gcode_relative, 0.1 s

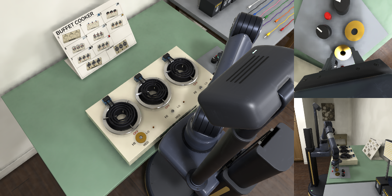R 261 -449 26, 0 1 -100, -59 -81 -1, 51. Base. Camera -62 429 1118, 37 -33 -87, -66 -75 0

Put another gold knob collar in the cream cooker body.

G91 G1 X-0.1 Y6.5 Z16.8 A0.0 B0.0 C0.0 S41.6
